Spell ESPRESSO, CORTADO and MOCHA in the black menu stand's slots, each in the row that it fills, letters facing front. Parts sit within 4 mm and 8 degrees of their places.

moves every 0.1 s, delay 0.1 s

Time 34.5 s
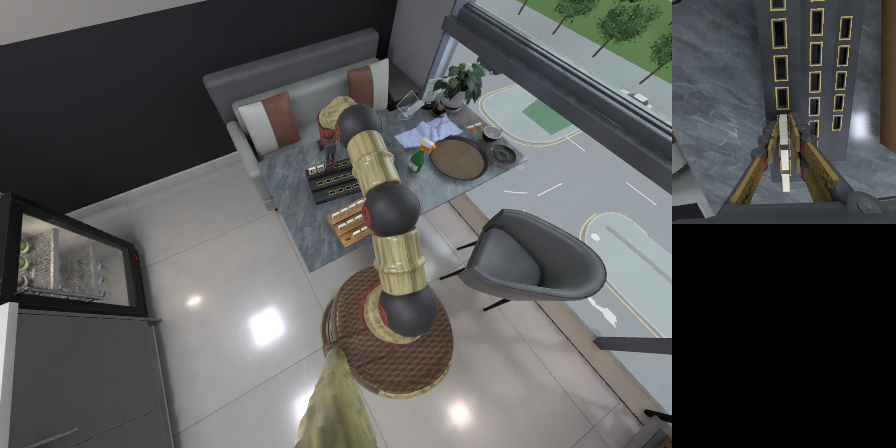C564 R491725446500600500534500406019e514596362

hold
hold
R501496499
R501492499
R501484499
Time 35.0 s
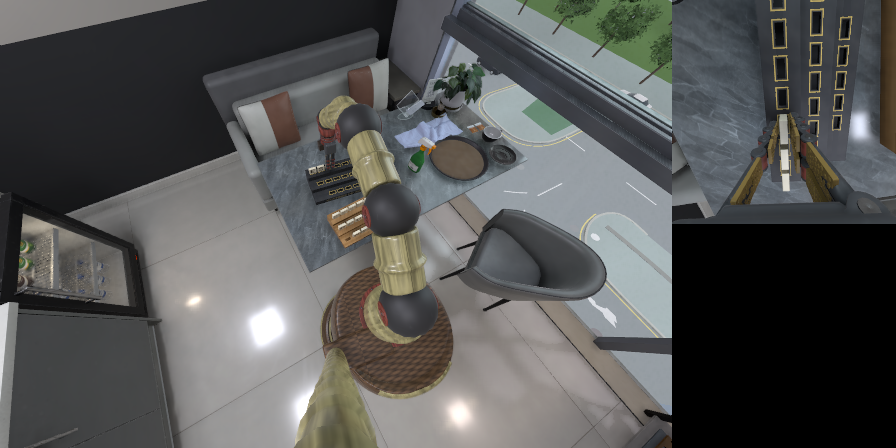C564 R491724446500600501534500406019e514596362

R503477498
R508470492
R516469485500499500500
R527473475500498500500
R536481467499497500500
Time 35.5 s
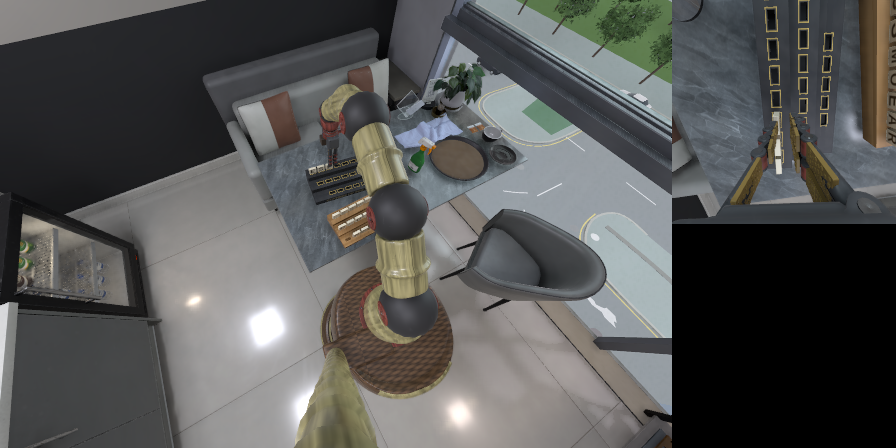C564 R497711441500600501535501406019e518582356

R542490462499497500500
R543495462499497500500
R543498461499497500500
R542498461499497500500
R543499460499497499500
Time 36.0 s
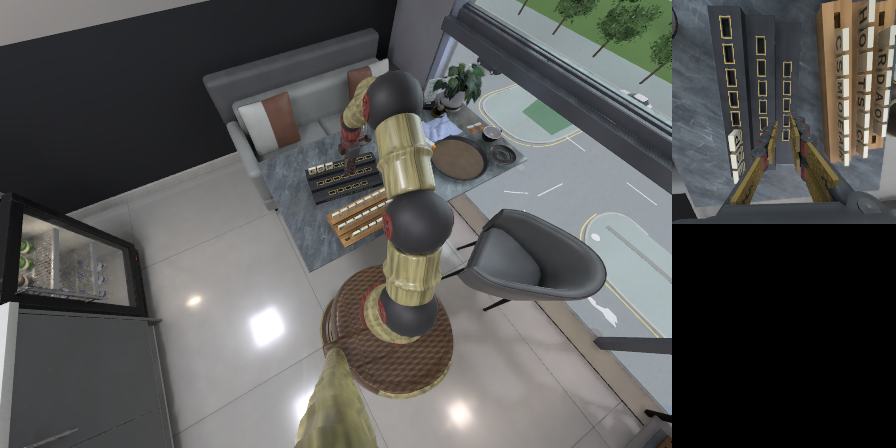C564 R518709422500600501540501408019e529567346

R543500460499497499500
R543503460500497500500
R542507460500497500500
R542513460499497499500
R542518461499497499500
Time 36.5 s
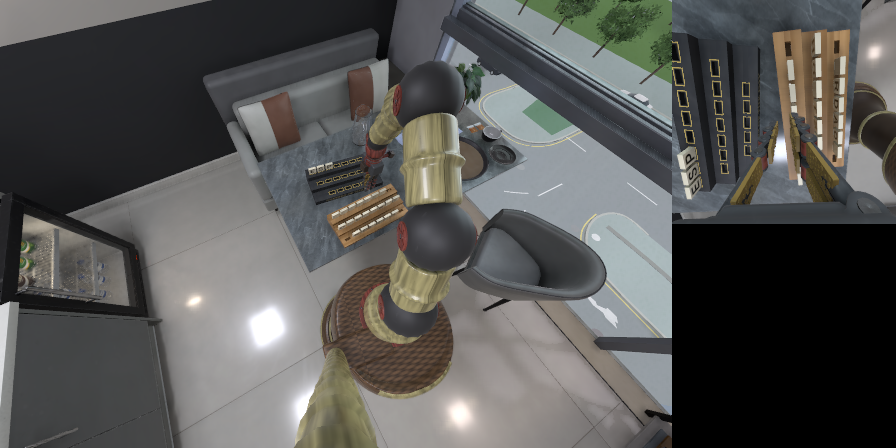C564 R540713402500600501545501411019e540560338

R542523461499497499500
R541523461
R537523464500498500500
R532522469500498500500
R521519480500498499500
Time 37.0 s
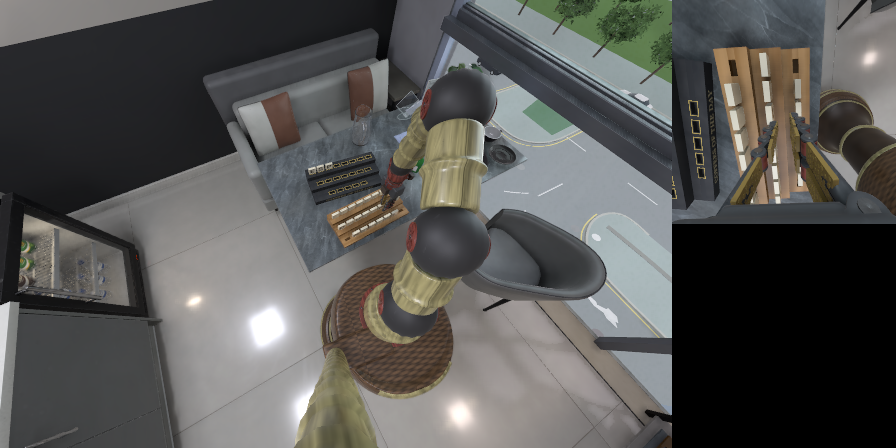C564 R560725384499600501549501413019e552563337

R510514489
R502508496
R500503498
R500500499
hold
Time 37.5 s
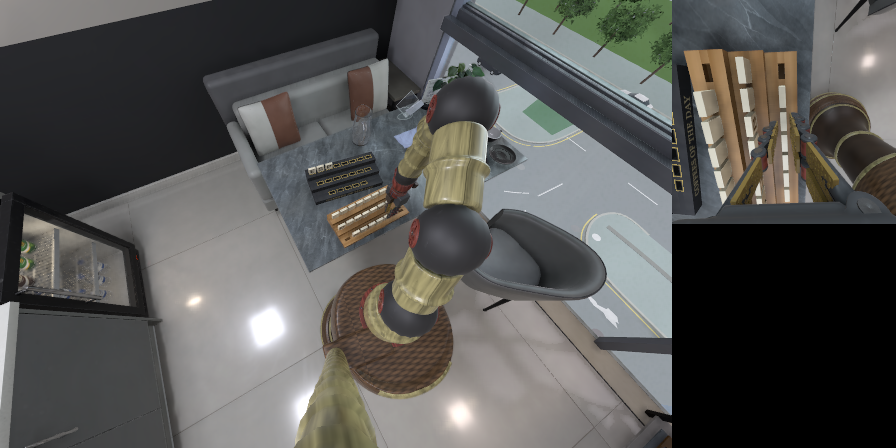C564 R563730381500600500549500413019e554566338

hold
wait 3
R498498499
hold
R498498499
hold
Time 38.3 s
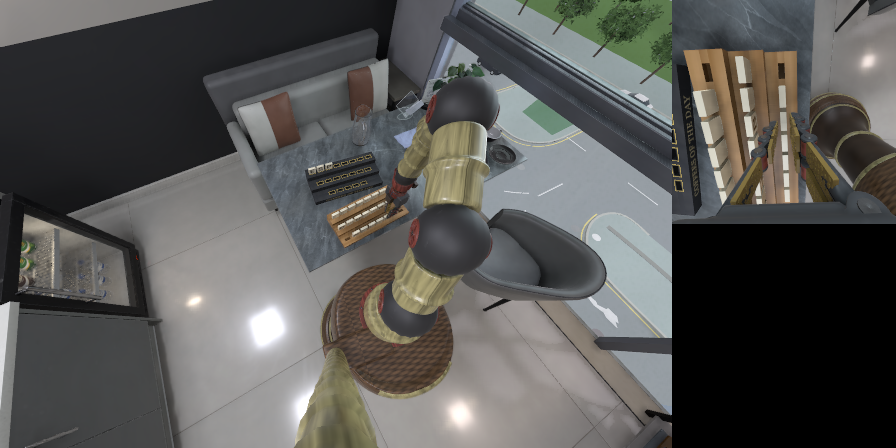C564 R562730381500600500549500413019e554566338

hold
hold
R500508499
R500517499
R500523498
R500521499500500500490
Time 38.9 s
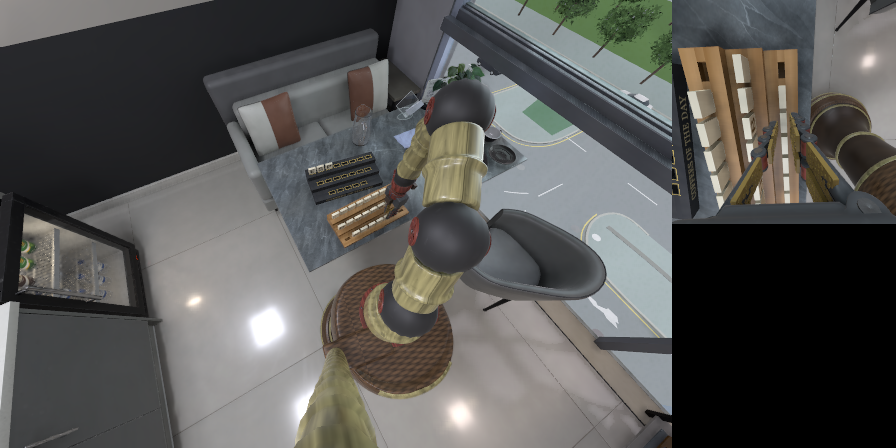C564 R562735381500600500549500413019e555571342

R499516499
R499509498
R499503499
hold
hold
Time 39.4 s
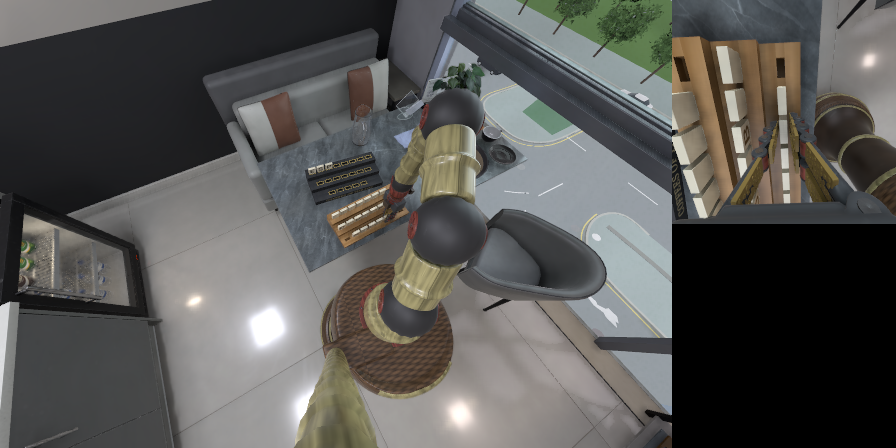C564 R562742381500600500549500413012e555575344

hold
hold
R500498499500500500497
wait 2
R499496499
R499491499
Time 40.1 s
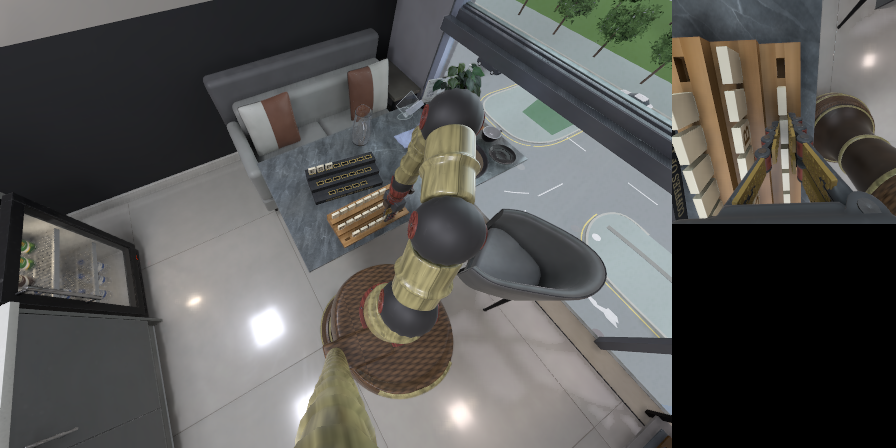C564 R562742381500600500549500413011e555575344

R499481500
R498471501500503500500
R493461507500514500500
R486456514500528500500
R476454527500541500500
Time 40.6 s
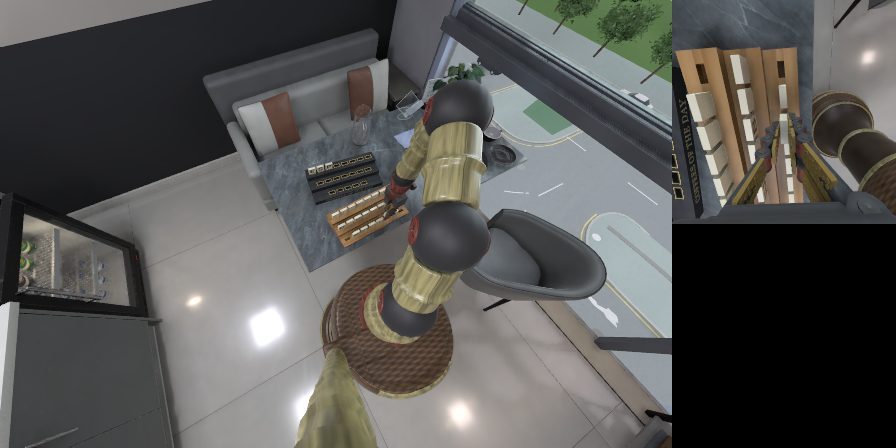C564 R560729383500600500538500407011e552564337

R468455536500551500500
R463456542500555500500
R461459544500556500500
R461468543500557501500
R461478543500557501500
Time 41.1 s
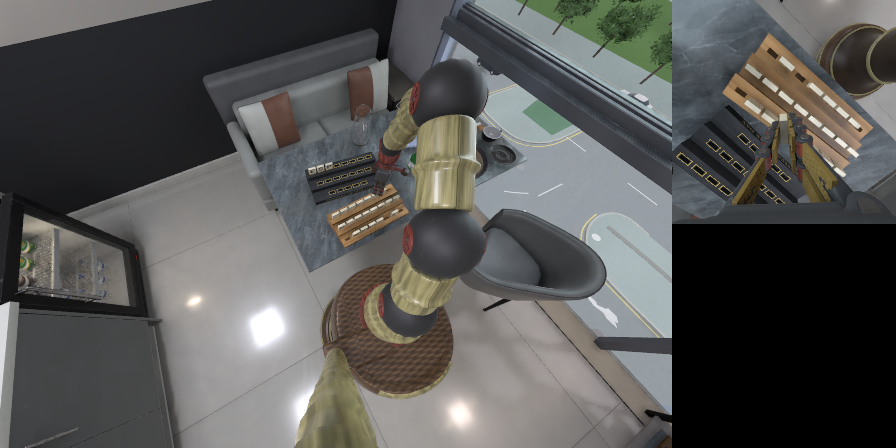C564 R544707403501600500449501414011e541558336

R461489543500556501500
R461495544501556500500
R461499543501557500500
R461499542501557500500
R462501542501556501500
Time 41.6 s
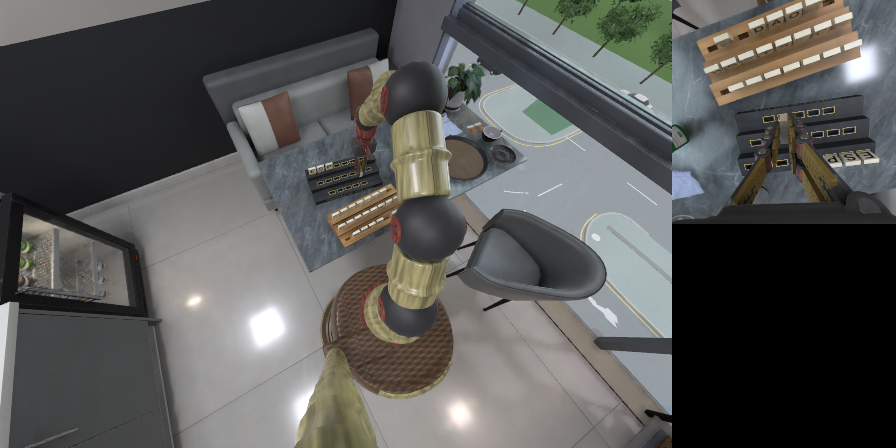C564 R524703425501600500400501497011e530567347

R462503542502556501500
R463509541501556500500
R465514539501555500500
R472520531501548500500
R481521521502537501500
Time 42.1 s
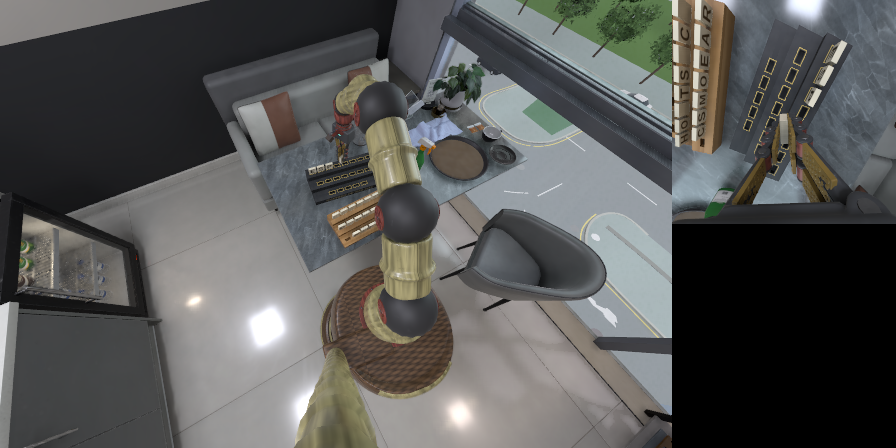C564 R505708446501600499442501581011e521586359

R491518510502522501500
R498513502501509501500
R501508499501502500500
R502504499
hold
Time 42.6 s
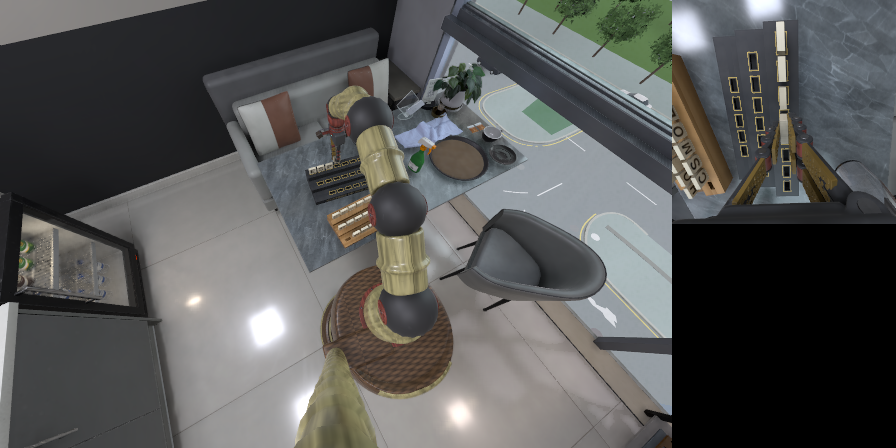C564 R501716450501600500466500594011e519592362

R501499499
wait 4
R501498499
R502498499
hold
hold
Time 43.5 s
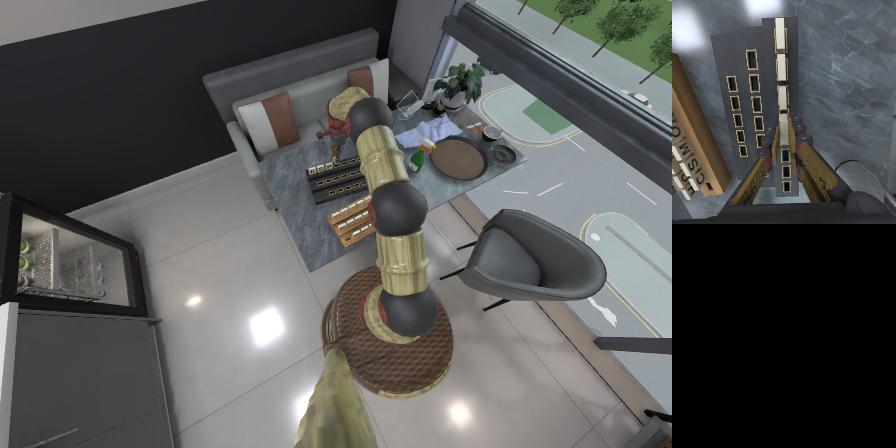C564 R501716450501600500466500594011e520592362

hold
R500504499
R500510499
R500513499
R500511499
R500509499
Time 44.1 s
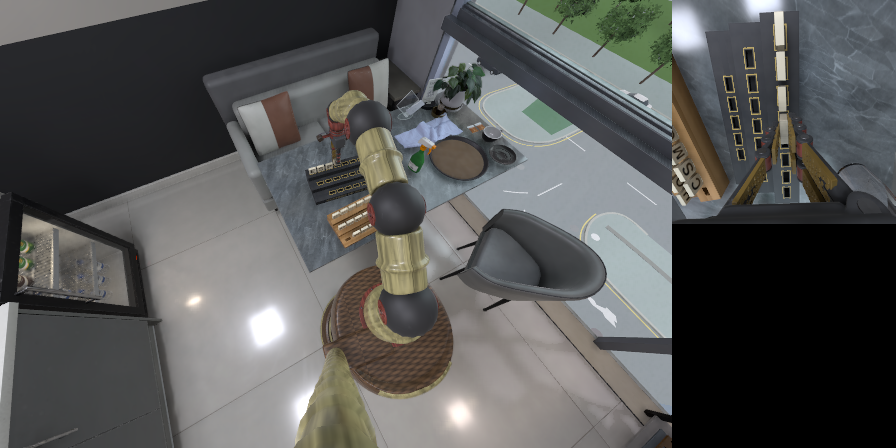C564 R501721450501600500466500594011e519595363

R500507499
R500505499
R501505498
hold
hold
